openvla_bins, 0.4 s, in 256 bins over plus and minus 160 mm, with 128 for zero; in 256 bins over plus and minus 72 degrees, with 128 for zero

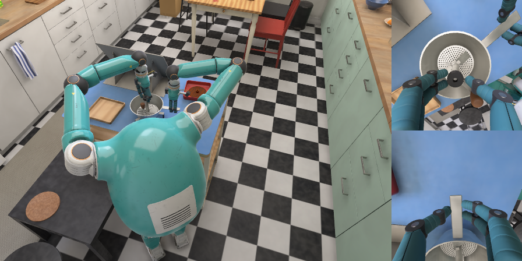R -115 -122 1346, -4 65 76, -13 75 -65, 17, tips 0 -18 145, 12 16 145, -12 16 146. L -266 -177 1312, -2 65 76, 60 61 -51, 31, tips 0 25 145, 12 -24 147, -12 -24 147. Base. Camera 1031, 3 -65 -76

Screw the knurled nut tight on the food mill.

128 128 128 128 128 128 5 128 128 128 128 128 128 128 128 128 129 127 129 130 68 59 67 128 128 128 128 128 128 128 128 128 128 128 128
